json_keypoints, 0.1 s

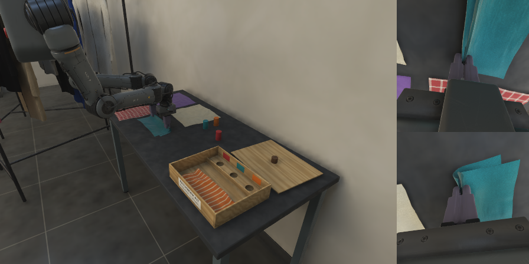R 475 -85 788, 0 0 -100, -100 -1 0, 3. L 472 96 788, 0 0 -100, -100 -2 0, 5. Base. Camera -23 -1171 1402, 48 73 -48, 84 -54 1
{"right": {"points": [474.5, -85.0, 908.3, 486.2, -84.8, 788.4, 463.3, -85.1, 788.3]}, "left": {"points": [471.7, 96.8, 908.3, 459.6, 96.2, 788.2, 484.8, 96.6, 788.3]}, "base": [0.0, 0.0, 0.000]}

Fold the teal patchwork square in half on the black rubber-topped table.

{"right": {"points": [475.5, -85.2, 908.4, 493.0, -85.3, 788.4, 458.2, -85.6, 788.4]}, "left": {"points": [472.4, 97.4, 908.4, 456.2, 96.9, 788.4, 489.6, 97.4, 788.5]}, "base": [0.2, -0.2, 0.000]}
